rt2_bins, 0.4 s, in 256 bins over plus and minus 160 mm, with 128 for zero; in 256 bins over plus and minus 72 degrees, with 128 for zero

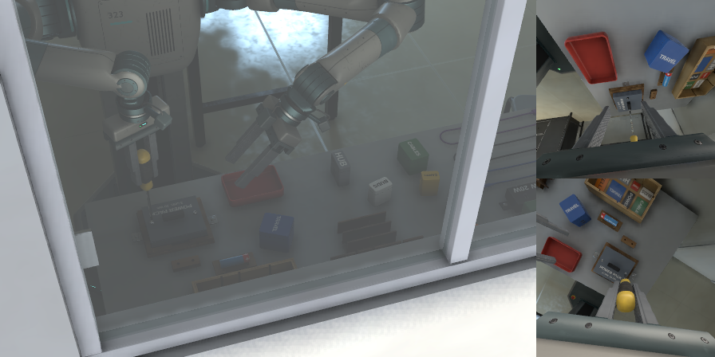R 562 -82 187, 0 -1 -100, 38 -93 1, 29. L 554 117 135, 0 -66 -75, 100 0 0, 70. Base. Camera 1875 -185 1446, -68 19 -70, 28 96 -1

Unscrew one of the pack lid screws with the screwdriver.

0 127 127 128 128 129 41 255 128 128 128 128 128 128 116 128 128 128
